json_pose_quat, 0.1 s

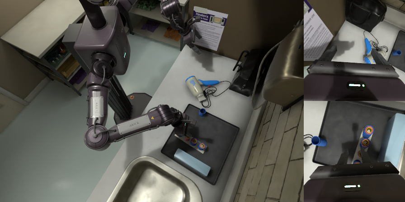R 505 -392 989, 50 -8 -86, -15 -99 0, 38. L 552 87 1152, 64 -4 -76, -6 -100 0, 110. Base. Camera 428 -661 1907, -15 44 -89, 99 8 -12
{"right": {"position": [0.505, -0.392, 0.989], "rotation": [0.020, 0.963, -0.073, 0.259], "gripper": 0.038}, "left": {"position": [0.552, 0.087, 1.152], "rotation": [0.009, 0.939, -0.029, 0.343], "gripper": 0.110}, "base": [0.000, 0.000, 0.000]}

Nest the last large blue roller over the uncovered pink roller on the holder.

{"right": {"position": [0.534, -0.345, 0.994], "rotation": [0.013, 0.965, -0.048, 0.259], "gripper": 0.049}, "left": {"position": [0.554, 0.088, 1.151], "rotation": [0.009, 0.939, -0.029, 0.342]}}
